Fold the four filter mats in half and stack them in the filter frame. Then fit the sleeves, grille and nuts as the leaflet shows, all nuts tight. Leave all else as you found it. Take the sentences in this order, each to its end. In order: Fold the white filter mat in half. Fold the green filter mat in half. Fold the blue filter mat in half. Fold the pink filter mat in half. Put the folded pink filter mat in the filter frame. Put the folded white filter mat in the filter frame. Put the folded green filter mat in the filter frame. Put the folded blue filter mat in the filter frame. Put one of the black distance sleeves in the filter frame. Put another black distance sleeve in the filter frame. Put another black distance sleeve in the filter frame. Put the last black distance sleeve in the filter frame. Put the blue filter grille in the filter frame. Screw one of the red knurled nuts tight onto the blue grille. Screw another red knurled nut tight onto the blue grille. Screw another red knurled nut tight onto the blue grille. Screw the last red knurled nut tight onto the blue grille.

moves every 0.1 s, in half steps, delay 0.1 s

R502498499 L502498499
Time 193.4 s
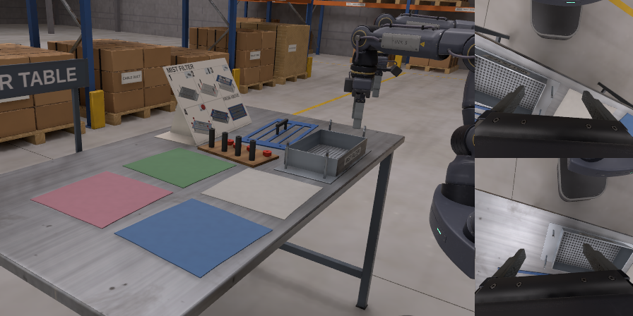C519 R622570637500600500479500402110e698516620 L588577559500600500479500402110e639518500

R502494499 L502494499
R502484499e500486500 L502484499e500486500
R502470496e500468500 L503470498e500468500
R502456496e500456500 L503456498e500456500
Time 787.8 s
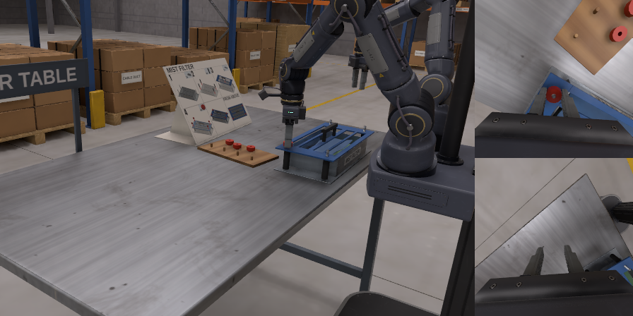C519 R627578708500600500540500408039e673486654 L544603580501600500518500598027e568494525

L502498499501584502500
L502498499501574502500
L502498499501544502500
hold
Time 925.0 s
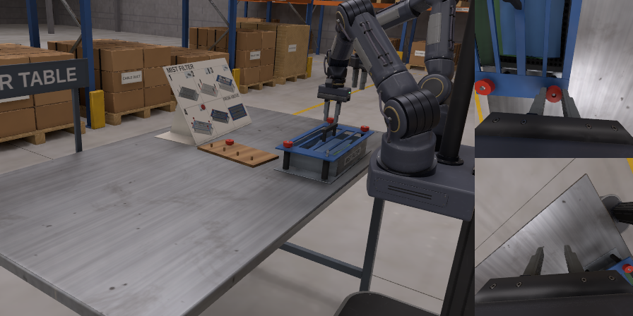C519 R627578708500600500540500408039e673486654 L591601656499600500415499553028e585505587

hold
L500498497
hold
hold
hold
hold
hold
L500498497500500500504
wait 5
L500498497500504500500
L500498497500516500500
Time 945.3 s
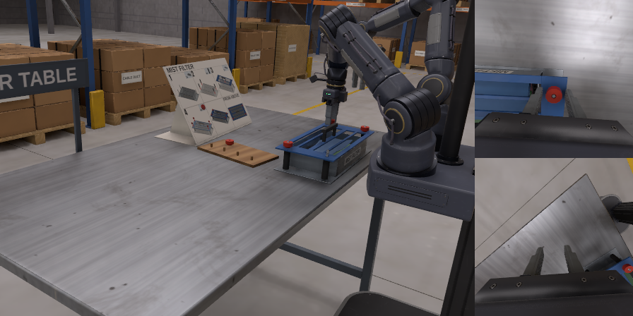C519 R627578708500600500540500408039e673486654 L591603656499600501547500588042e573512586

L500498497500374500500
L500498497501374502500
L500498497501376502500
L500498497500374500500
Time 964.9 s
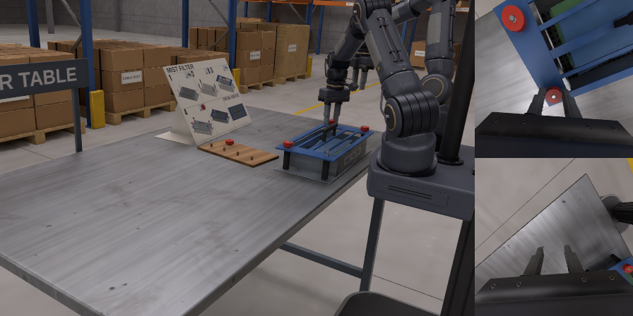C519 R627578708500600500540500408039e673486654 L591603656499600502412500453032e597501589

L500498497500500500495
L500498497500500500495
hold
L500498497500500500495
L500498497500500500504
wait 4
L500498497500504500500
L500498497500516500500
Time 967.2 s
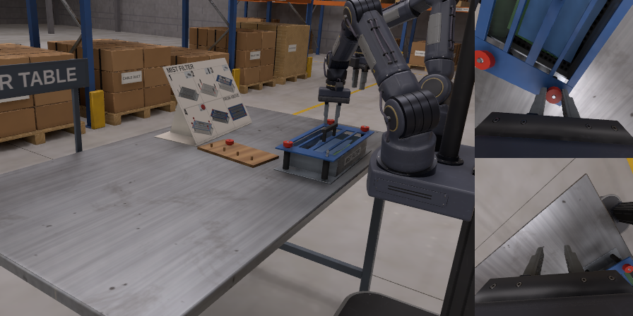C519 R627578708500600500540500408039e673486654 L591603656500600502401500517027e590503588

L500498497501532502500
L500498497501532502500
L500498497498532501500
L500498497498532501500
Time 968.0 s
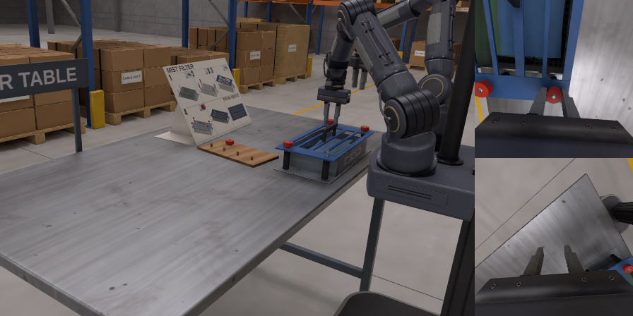C519 R627578708500600500540500408039e673486654 L591603656500600501415499553027e586505587

L500498497500510500500
L500498497500540500500
L500498497501568502500
L500498497501580502500
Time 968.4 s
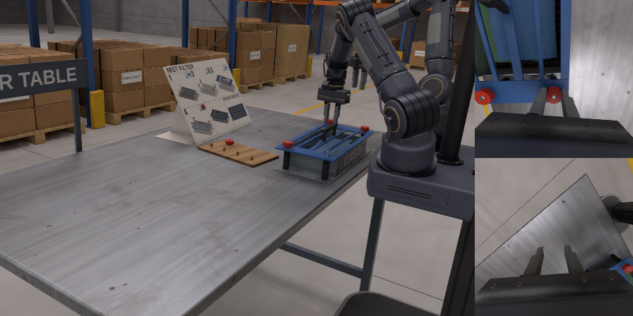C519 R627578708500600500540500408039e673486654 L591603656500600501427499568027e585505587

L500498497501582502500
L502498499500582503500
L502498499500582503500
L502498499501582502500
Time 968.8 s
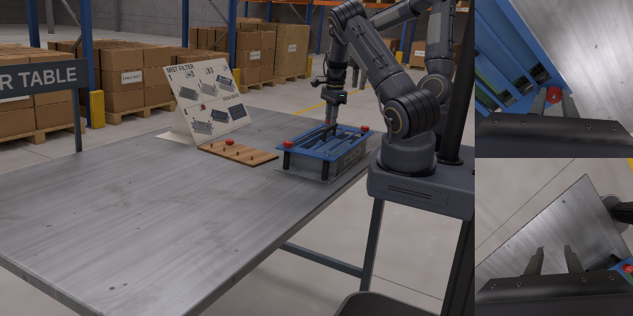C519 R627578708500600500540500408039e673486654 L591603656500600501476499597027e580508587

L502498499501584502500
L500498497500582500500
L500498497500580500500
L500498497500580500500
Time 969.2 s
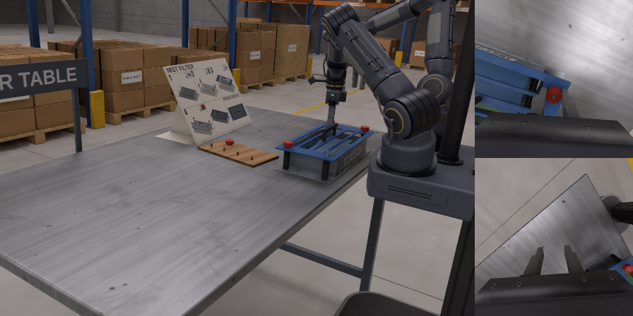C519 R627578708500600500540500408039e673486654 L591603656500600501536499593027e575511586

L502498499501580502500
L502498499501582502500
L502498499500582500500
L500498497500582500500
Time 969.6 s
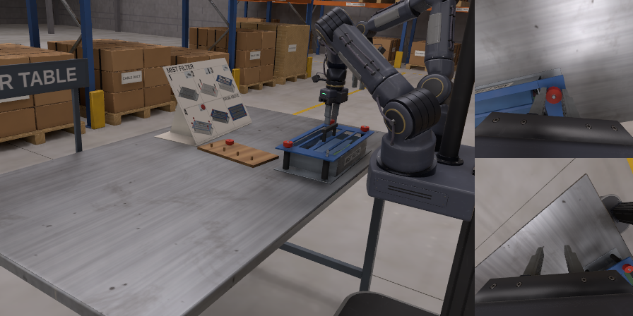C519 R627578708500600500540500408039e673486654 L591603656500600501581500558027e571514586

L500498497501582502500
L500498497501558502500
hold
L500498497500506500500
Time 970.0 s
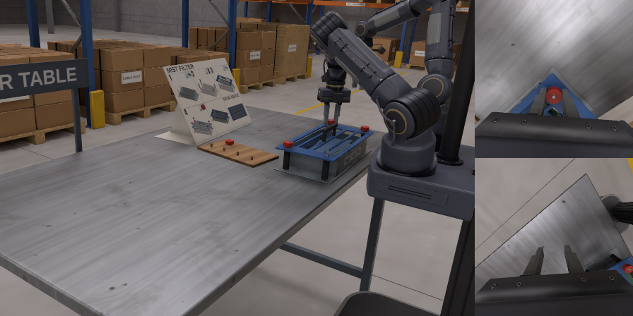C519 R627578708500600500540500408039e673486654 L591603656500600501599500514027e567517586

hold
hold
L500498497500500500515
hold
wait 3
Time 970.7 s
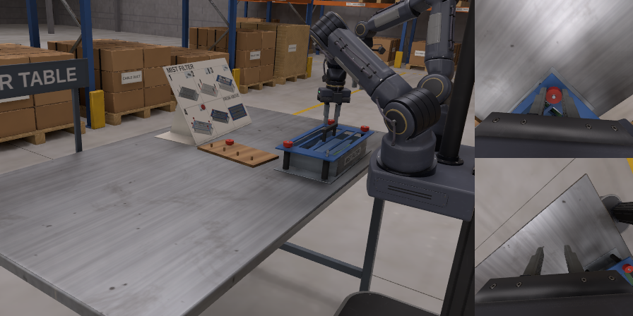C519 R627578708500600500540500408039e673486654 L591603656500600501599500513027e567517586

hold
hold
hold
L500500497500486500500
L502500496500440500500
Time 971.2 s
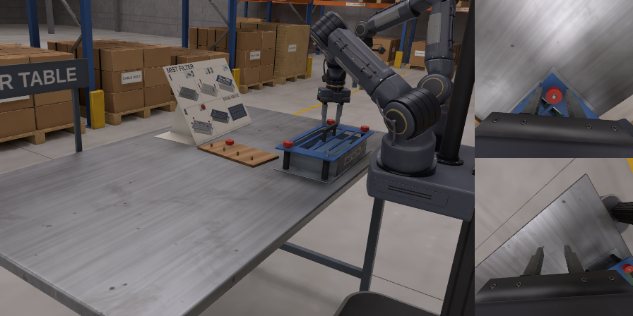C519 R627578708500600500540500408039e673486654 L591603656500600501599500513042e567517586

L502498496502398499500
L503498498502378499500
L502498499502376499500
L502498499500374497500
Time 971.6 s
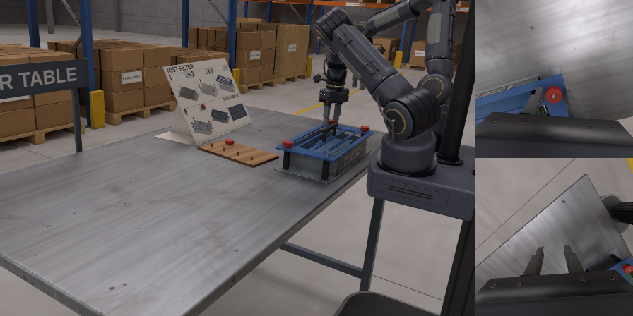C519 R627578708500600500540500408039e673486654 L592603656500600501574499567042e571513586

L499498496500372497500
L498498497499374498500
L500498497499378498500
L502498499500376500500
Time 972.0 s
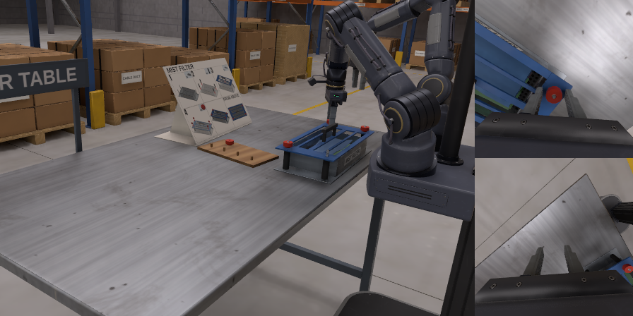C519 R627578708500600500540500408039e673486654 L591603656500600501493499600042e578509587

L502498496500376500500
L502498496502374499500
L500498497502376499500
L500498497500376497500
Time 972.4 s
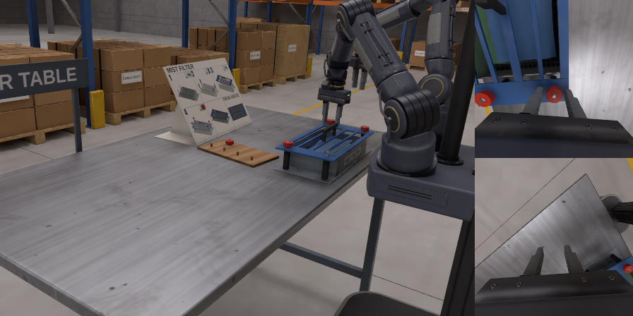C519 R627578708500600500540500408039e673486654 L592603656500600501418499557042e586505588

L500498497500392497500
L500498497500434500500
hold
L499498498
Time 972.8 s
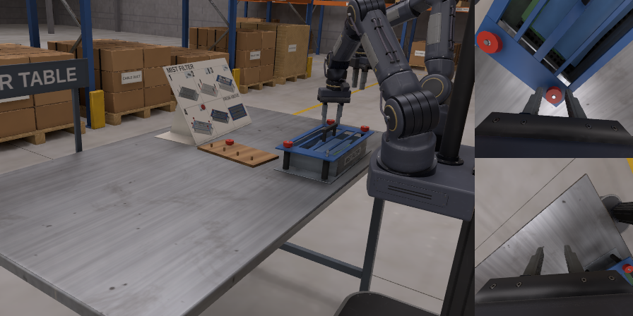C519 R627578708500600500540500408039e673486654 L592603656500600501401500488042e593502589

hold
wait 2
L500500497500500500495
hold
L500498497500500500495
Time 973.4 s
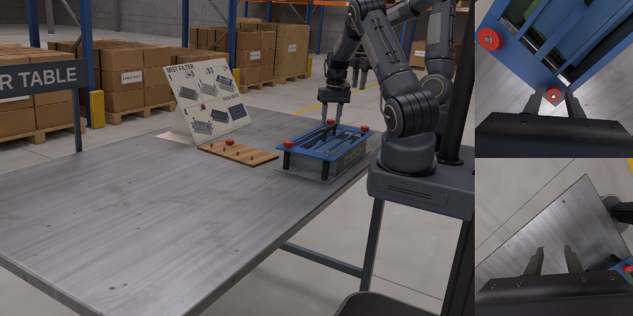C519 R627578708500600500540500408039e673486654 L591603656500600501401500487042e593503589

hold
hold
L500498497500500500495
hold
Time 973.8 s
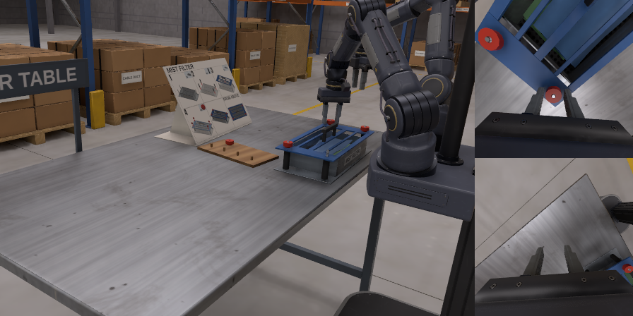C519 R627578708500600500540500408039e673486654 L591603656500600501401500487033e593503589

L500500497502500499495
hold
L500498497500500500495
hold
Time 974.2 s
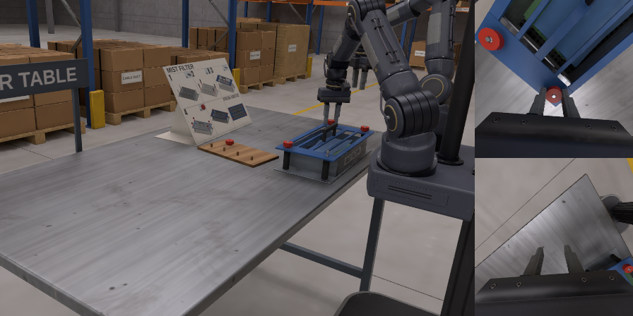C519 R627578708500600500540500408039e673486654 L591603656500600502401500487028e593502589

L500498497500500500495
L500498497501500502504
hold
hold
L500498497500500500500
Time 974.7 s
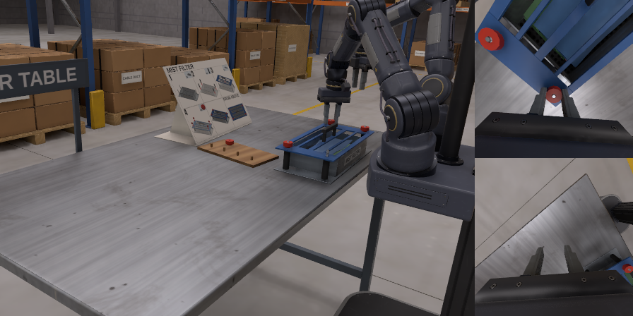C519 R627578708500600500540500408039e673486654 L591603656500600502401500487027e593502589

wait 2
L500498497500510500500
L500498497500540500500
L500498497500568500500
L500498497500580503500
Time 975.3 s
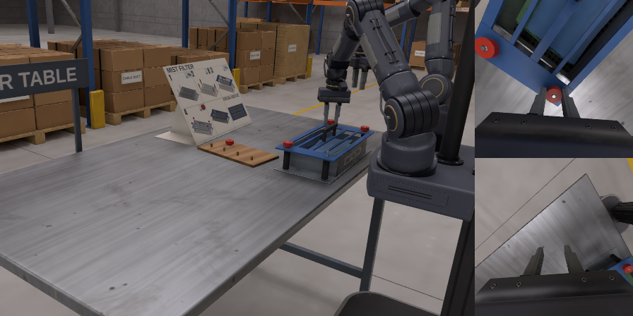C519 R627578708500600500540500408039e673486654 L591603656500600502400500505027e592503588

L500498497500582503500
L500498497501582502500
L500498497501582502500
L500498497501582502500
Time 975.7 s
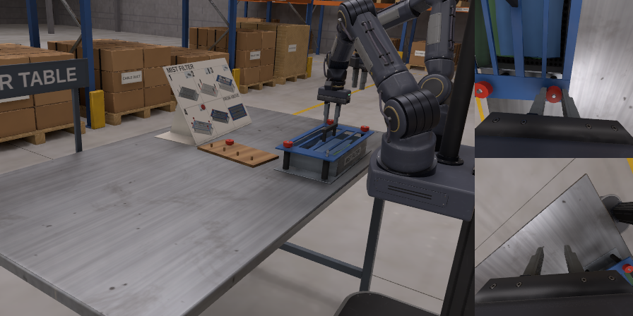C519 R627578708500600500540500408039e673486654 L592603656500600501420499560027e586505588

L500498497501582502500
L500498497501582502500
L500498497501584502500
L500498497501584502500
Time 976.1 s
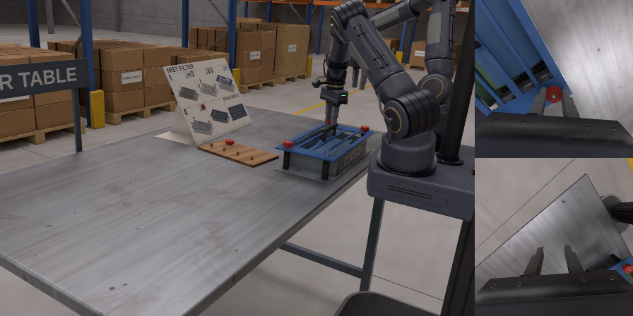C519 R627578708500600500540500408039e673486654 L592603656501600501468499595027e580507587

L500498497501584502500
L500498497501582502500
L500498497501582502500
L500498497501582502500
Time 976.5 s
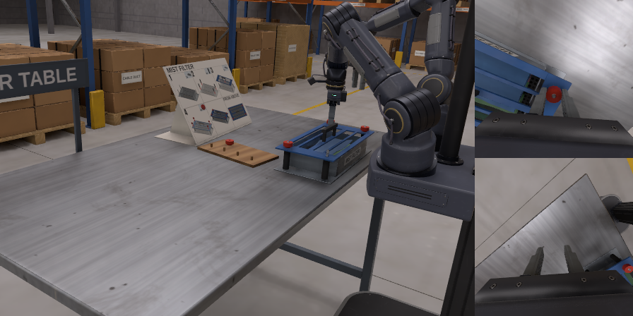C519 R627578708500600500540500408039e673486654 L592603656501600501527499596027e575510586

L500498497501582502500
L500498497501582502500
L500498497501584502500
L500498497501582502500
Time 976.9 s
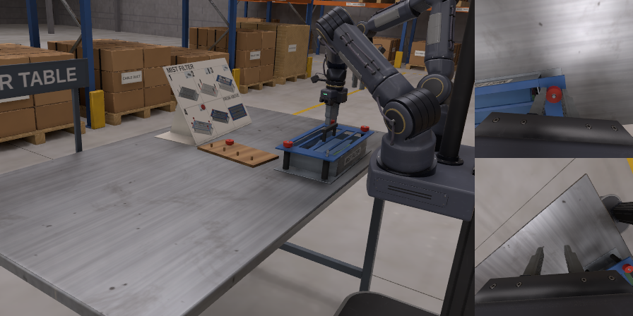C519 R627578708500600500540500408039e673486654 L592603656500600501577499564027e571514586

L500498497501582502500
L500498497501574502500
L500498497501542502500
hold
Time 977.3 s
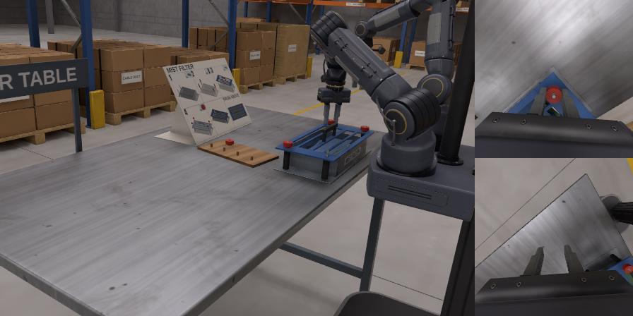C519 R627578708500600500540500408039e673486654 L591603656500600501599500515027e568517586

hold
L500498497500500500515
hold
hold
hold
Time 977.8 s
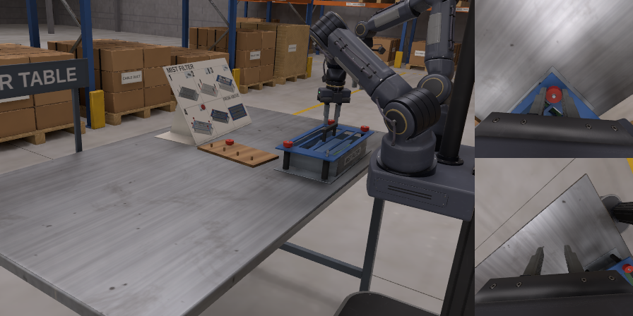C519 R627578708500600500540500408039e673486654 L591603656500600501599500514034e567517586

hold
hold
L500500497500486500500
L502500499500440500500
L502498499502398499500
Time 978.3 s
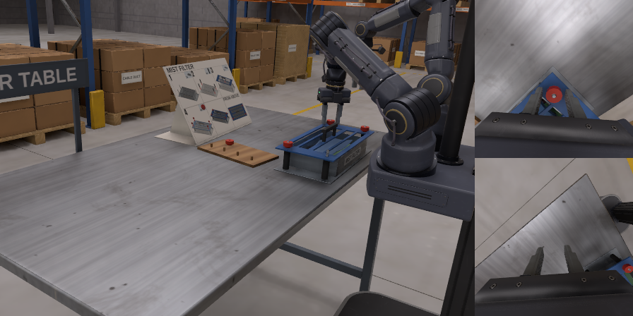C519 R627578708500600500540500408039e673486654 L591603656500600501599500517042e567517586

L502496499502380499500
L500498497502376499500
L500498497500374497500
L500498497500374497500
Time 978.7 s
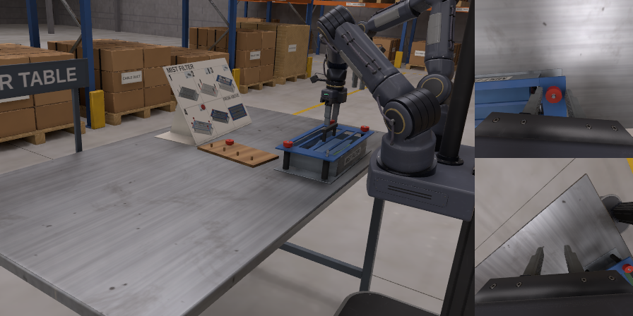C519 R627578708500600500540500408039e673486654 L591603656500600502557499582042e573512586

L500498497499374498500
L502498496499376498500
L500498497500378500500
L500498497500374500500
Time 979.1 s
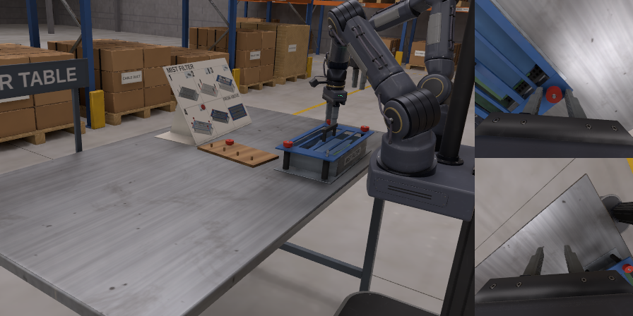C519 R627578708500600500540500408039e673486654 L592603656500600501471499596042e580507587

L502498499502376499500
L500498497502374499500
L500498497500374497500
L500498497500388497500
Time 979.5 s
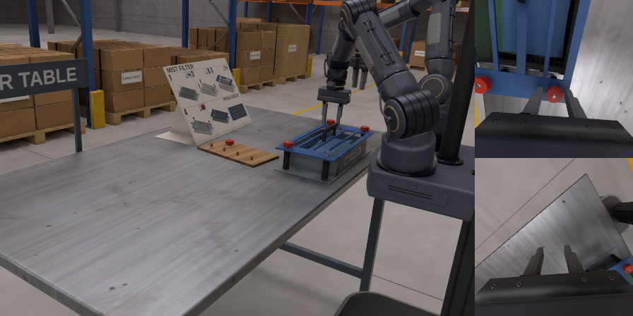C519 R627578708500600500540500408039e673486654 L591603656499600502407499537042e588504588

L500498497500434500500
hold
L500500497500498500500
hold
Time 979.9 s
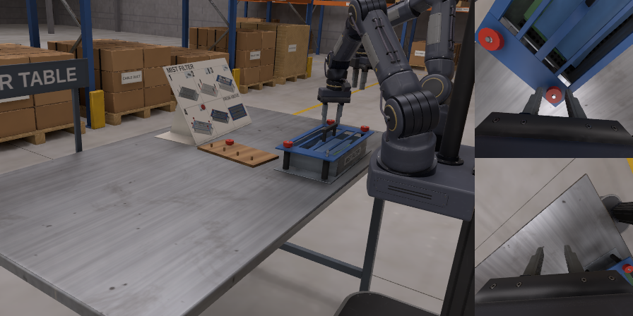C519 R627578708500600500540500408039e673486654 L591603656499600501401499486042e593502589

hold
L500498497500500500495
hold
L500498497500500500495
hold
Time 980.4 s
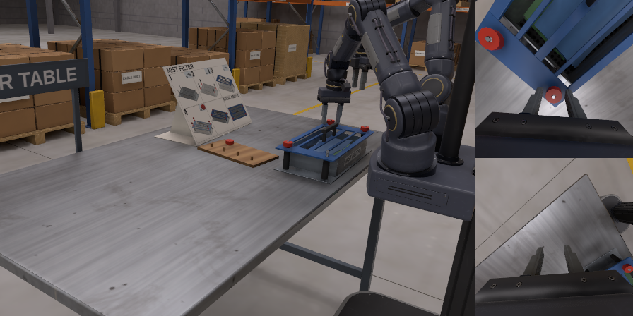C519 R627578708500600500540500408039e673486654 L591603656500600501401500486041e593502589

L500498497500500500495
hold
L500498497500500500495
hold
L500498497501500502495
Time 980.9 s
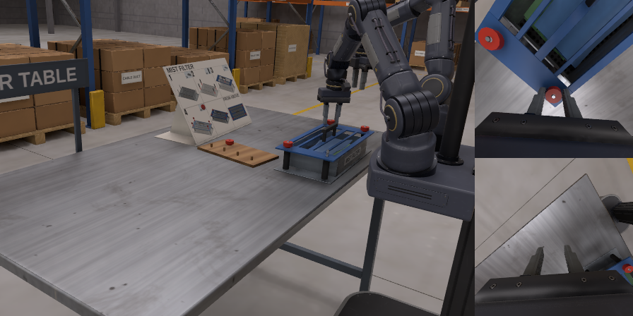C519 R627578708500600500540500408039e673486654 L591603656500600501401500486032e593503589

hold
L500500497500500500495
hold
L500500497500500500495
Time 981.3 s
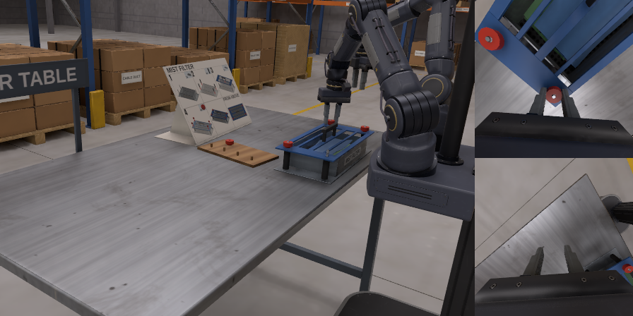C519 R627578708500600500540500408039e673486654 L591603656499600501401499486028e593502589

L500500497500500500504
hold
L500498497
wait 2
L500498497500510500500
L500498497500540500500
L500498497501568502500
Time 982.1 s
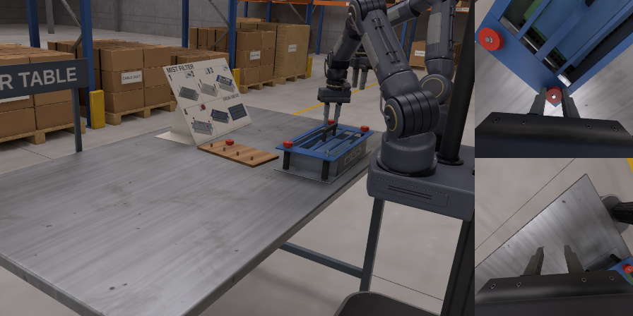C519 R627578708500600500540500408039e673486654 L591603656499600501401500488027e593502589

L500498497501580502500
L500498497501584502500
L500498497500582503500
L500498497500584503500
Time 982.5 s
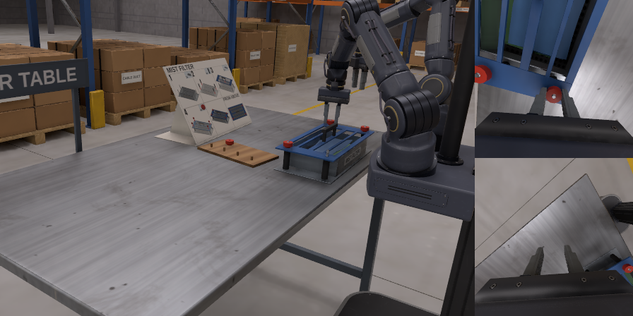C519 R627578708500600500540500408039e673486654 L591603656500600502408499540027e588504588

L500498497501582502500
L500498497501582502500
L500498497501582502500
L500498497501582502500
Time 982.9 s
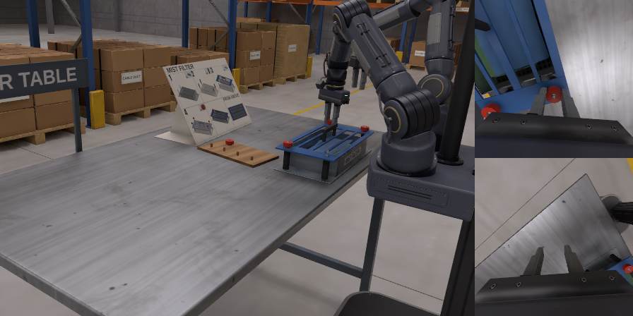C519 R627578708500600500540500408039e673486654 L591603656500600502448499585027e582506587

L500498497501582502500
L500498497501584502500
L500498497501582502500
L500498497501582502500
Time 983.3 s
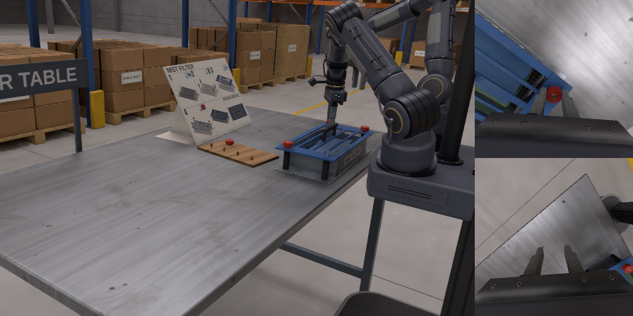C519 R627578708500600500540500408039e673486654 L591603656501600501505499600027e577509586

L500498497501584502500
L500498497501582502500
L500498497501582502500
L500498497501582502500
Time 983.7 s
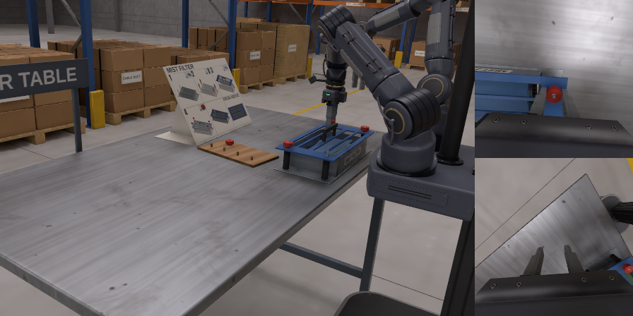C519 R627578708500600500540500408039e673486654 L591603656501600501560499580027e572513586

L500498497501582502500
L500498497501582502500
L500498497501572502500
L500498497501542502500
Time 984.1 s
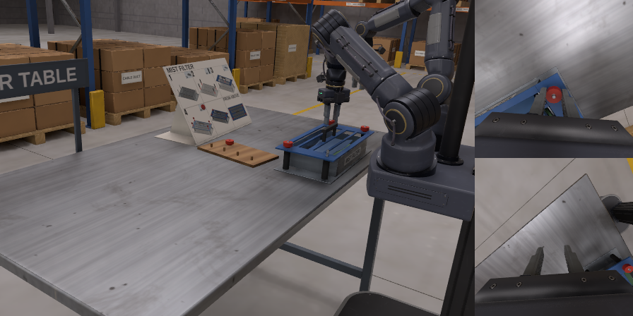C519 R627578708500600500540500408039e673486654 L591603656501600501595499532027e568516586

hold
hold
L500498497500500500515
hold
hold
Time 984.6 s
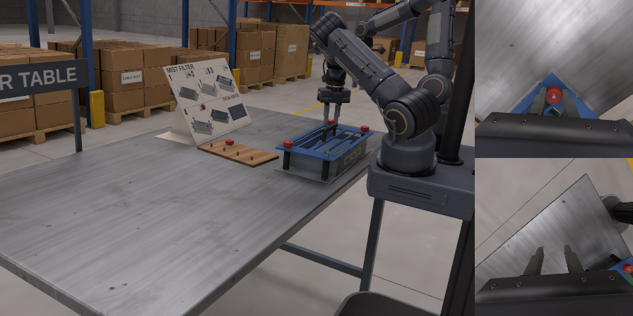C519 R627578708500600500540500408039e673486654 L591603656501600501599499514027e567517586

hold
hold
hold
hold
L500500497500486500500
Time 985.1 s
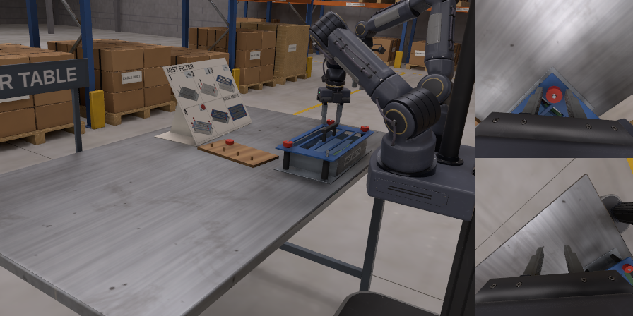C519 R627578708500600500540500408039e673486654 L591603656501600501599499514042e567517586

L502500499500440500500
L502498499502398499500
L503496498502378499500
L502498496502374499500
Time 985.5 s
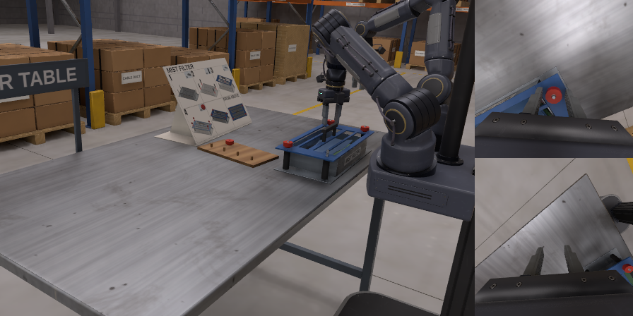C519 R627578708500600500540500408039e673486654 L591603656500600502587499550042e570515586

L500498497500376497500
L498498497500376497500
L500498497499376498500
L502498496500374500500
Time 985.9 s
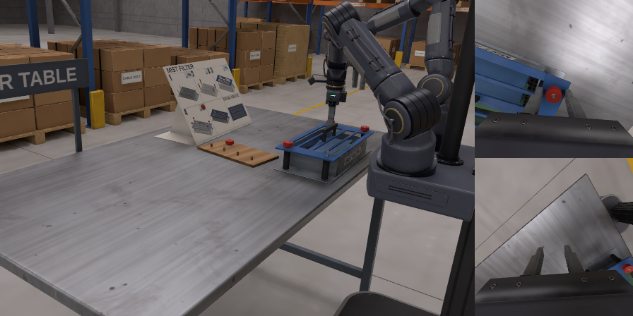C519 R627578708500600500540500408039e673486654 L591603656500600502516498599042e576509586

L500498497500376500500
L499498498502374499500
L500498497500376497500
L500498497500374497500
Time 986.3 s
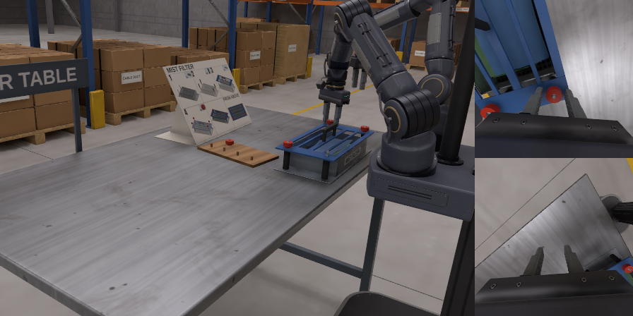C519 R627578708500600500540500408039e673486654 L591603656499600502433498574042e584505587

L500498497502376499500
L500498497500388500500
L500498497500436500500
L502500499500478500500
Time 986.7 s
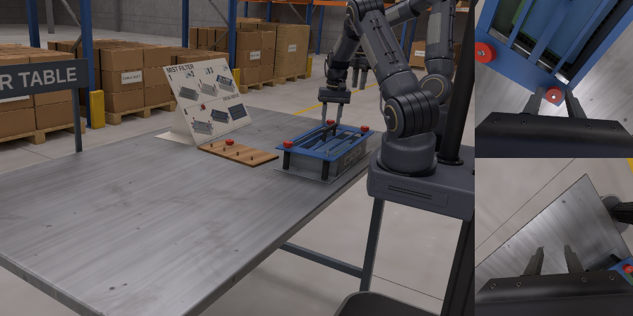C519 R627578708500600500540500408039e673486654 L591603656499600501400499496042e593503589

hold
L500498497
hold
hold
L500498497500500500495
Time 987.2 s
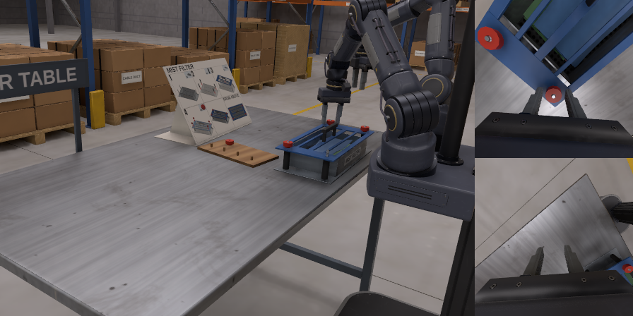C519 R627578708500600500540500408039e673486654 L591603656499600501401499486042e594502589

hold
L500500497500500500495
hold
L500498497500500500495
hold
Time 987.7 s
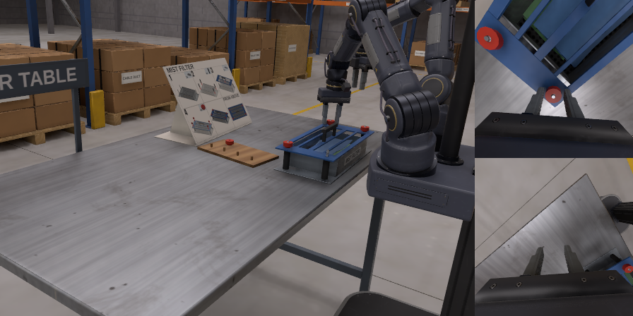C519 R627578708500600500540500408039e673486654 L591603656499600501401499486033e594503589

L503498498502500499495
hold
L500498497500500500495
hold
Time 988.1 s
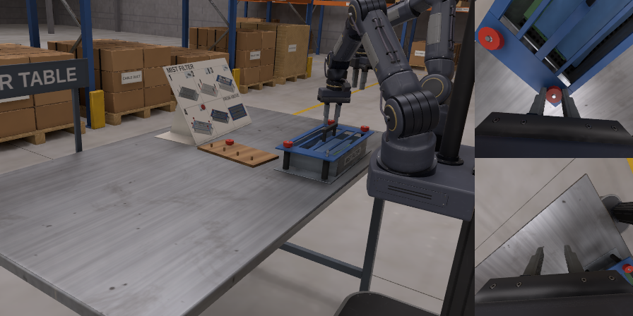C519 R627578708500600500540500408039e673486654 L591603656499600501401499486028e593502589

L500498497500500500495
L500498497500500500504
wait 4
L500498497500510500500
L500498497501540502500
L500498497501568502500
